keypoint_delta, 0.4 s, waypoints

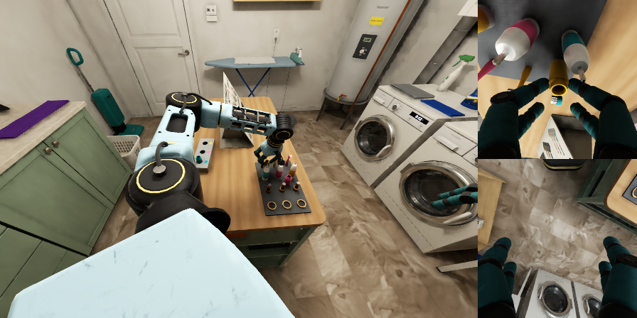R 475 308 121, 0 100 0, -52 0 86, 112, tips 19 -66 131, 19 66 131, -19 66 131, -19 -66 131. L 121 512 503, -9 96 28, -95 0 -30, 21, tips 19 20 131, 19 -17 131, -19 -26 131, -19 26 131. Base. Head 59 45. Camera 595, 0 71 70, 100 0 0

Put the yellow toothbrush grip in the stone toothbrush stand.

R499500499501499501501499501 L423448492515499507487499496t500494498i500507498m500500500r500500500 B500500500
